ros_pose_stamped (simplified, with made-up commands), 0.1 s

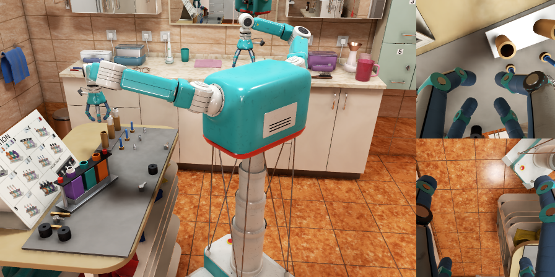R 390 -299 320, 0 0 -100, 0 100 0, 126, tips 0 -73 123, 72 0 123, 0 72 123, -72 0 123. L 498 480 186, -1 1 -100, 93 -37 -1, 33, tips 0 23 123, 23 0 123, 0 -23 123, -23 0 123. Base. Camera -958 1045 868, 68 -56 -47, -63 -78 0
right_pose: {position: {x: 0.3899, y: -0.2993, z: 0.3196}, orientation: {x: 0.000, y: -1.000, z: -0.001, w: 0.001}}
right_gripper: {position: 0.1261}
right_thumb: {thumb_x: 0.0000, thumb_y: -0.0726, thumb_z: 0.1232}
right_index: {index_x: 0.0724, index_y: 0.0000, index_z: 0.1233}
right_middle: {middle_x: 0.0000, middle_y: 0.0724, middle_z: 0.1233}
right_ring: {ring_x: -0.0724, ring_y: 0.0000, ring_z: 0.1233}
left_pose: {position: {x: 0.4975, y: 0.4795, z: 0.1860}, orientation: {x: -0.827, y: -0.563, z: 0.002, w: 0.004}}
left_gripper: {position: 0.0326}
left_thumb: {thumb_x: 0.0000, thumb_y: 0.0231, thumb_z: 0.1226}
left_index: {index_x: 0.0232, index_y: 0.0000, index_z: 0.1231}
left_middle: {middle_x: 0.0000, middle_y: -0.0229, middle_z: 0.1229}
left_ring: {ring_x: -0.0230, ring_y: 0.0000, ring_z: 0.1232}
base: {forward: 0.0000, left: 0.0000, turn_left: 0.000}

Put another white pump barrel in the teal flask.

right_pose: {position: {x: 0.3899, y: -0.2995, z: 0.3194}, orientation: {x: 0.000, y: -1.000, z: -0.001, w: 0.001}}
right_index: {index_x: 0.0723, index_y: 0.0000, index_z: 0.1233}
right_ring: {ring_x: -0.0723, ring_y: 0.0000, ring_z: 0.1233}
left_pose: {position: {x: 0.5437, y: 0.4389, z: 0.1815}, orientation: {x: -0.827, y: -0.563, z: 0.000, w: 0.003}}
left_gripper: {position: 0.0322}
left_thumb: {thumb_x: 0.0000, thumb_y: 0.0224, thumb_z: 0.1226}
left_index: {index_x: 0.0228, index_y: 0.0000, index_z: 0.1232}
left_middle: {middle_x: 0.0000, middle_y: -0.0230, middle_z: 0.1229}
left_ring: {ring_x: -0.0232, ring_y: 0.0000, ring_z: 0.1232}
